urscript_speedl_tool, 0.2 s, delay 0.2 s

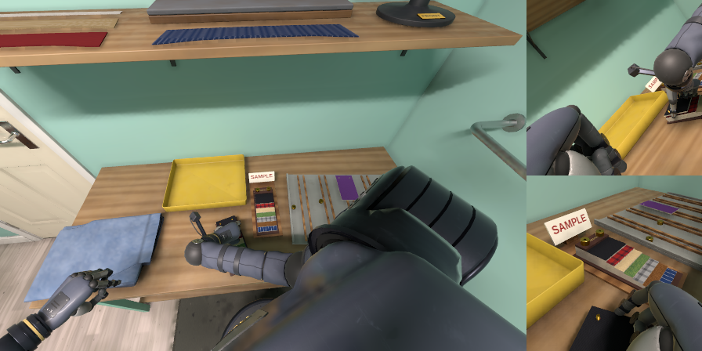R -141 761 333, -20 85 49, 92 0 38, 51, tips 16 2 125, 15 91 126, 6 45 63, -10 42 56, -22 42 51. L -400 605 104, 22 87 44, -40 50 -77, 0, tips 21 -44 80, 18 -48 125, 6 -44 75, -10 -40 66, -22 -38 60. Base. Head -42 52. Camera 795, 0 79 62, 100 0 0

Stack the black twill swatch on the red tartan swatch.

speedl(in_tool([0.000, 0.000, 0.000, 0.00, 0.00, 0.00]), a=5) # right
rq_move(161) # right
set_thumb([0.000, 0.000, 0.000]) # right
set_index([0.000, 0.000, 0.000]) # right
set_middle([0.000, 0.000, 0.000]) # right
set_ring([0.000, 0.000, 0.000]) # right
set_little([0.000, 0.000, 0.000]) # right
speedl(in_tool([0.000, 0.000, 0.000, 0.00, 0.00, 0.00]), a=5) # left
rq_move(255) # left
set_thumb([0.000, 0.000, 0.000]) # left
set_index([0.000, 0.000, 0.000]) # left
set_middle([0.000, 0.000, 0.000]) # left
set_ring([0.000, 0.000, 0.000]) # left
set_little([0.000, 0.000, 0.000]) # left
set_base([0.000, 0.000, 0.00])
set_head([0.00, 0.00])
